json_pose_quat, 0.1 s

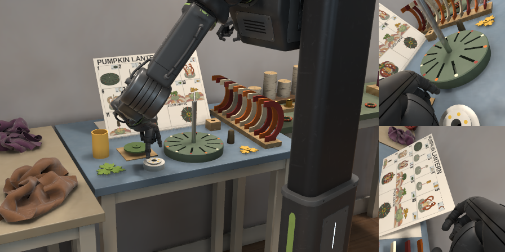R 573 -327 1112, 0 0 -100, 82 58 0, 15, tips 14 20 91, 15 59 92, 6 37 62, -8 34 55, -18 33 50. L 384 177 858, -15 -8 -98, -50 87 0, 58, tips 13 9 104, 13 -88 104, 5 -37 62, -8 -34 55, -18 -33 50. Base. Camera -771 1034 1472, 71 -61 -35, -65 -76 1
{"right": {"position": [0.573, -0.327, 1.112], "rotation": [0.002, 0.461, 0.888, -0.001], "gripper": 0.015, "thumb": [0.014, 0.020, 0.091], "index": [0.015, 0.059, 0.092], "middle": [0.006, 0.037, 0.062], "ring": [-0.008, 0.034, 0.055], "little": [-0.018, 0.033, 0.050]}, "left": {"position": [0.384, 0.177, 0.858], "rotation": [0.086, 0.255, -0.963, 0.020], "gripper": 0.058, "thumb": [0.013, 0.009, 0.104], "index": [0.013, -0.088, 0.104], "middle": [0.005, -0.037, 0.062], "ring": [-0.008, -0.034, 0.055], "little": [-0.018, -0.033, 0.050]}, "base": [0.000, 0.000, 0.000]}

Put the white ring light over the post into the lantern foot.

{"right": {"gripper": 0.016, "thumb": [0.013, 0.020, 0.091], "index": [0.015, 0.058, 0.092], "ring": [-0.008, 0.034, 0.054]}, "left": {"position": [0.385, 0.180, 0.851], "rotation": [0.083, 0.255, -0.963, 0.023], "gripper": 0.059, "index": [0.013, -0.088, 0.105]}}
